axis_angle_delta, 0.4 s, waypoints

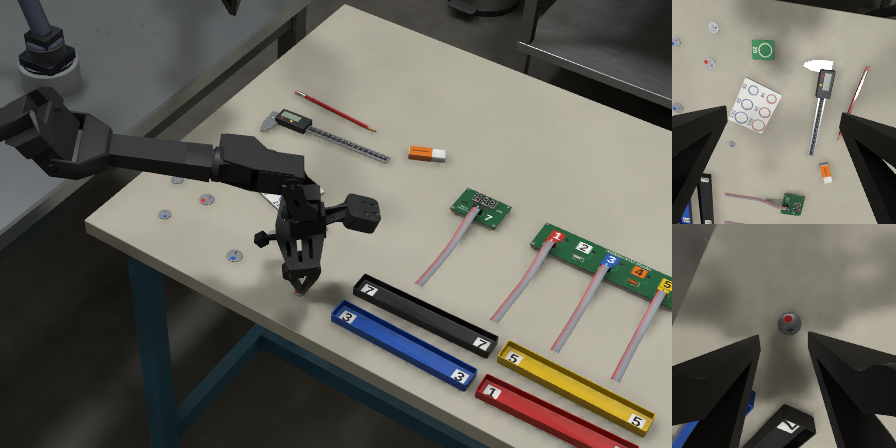R 582 -173 833, 7 5 -100, -55 84 0, 28. L 334 88 1078, 2 -3 -100, 0 100 -3, 66. Camera 1097 -1150 2010, -31 65 -69, 88 47 4

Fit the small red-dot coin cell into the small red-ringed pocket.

right position: 0.1 0.6 -1.4; rotation: 0.29 -0.95 -0.11 0.9; gripper: 2.8
left position: 0.0 0.0 0.0
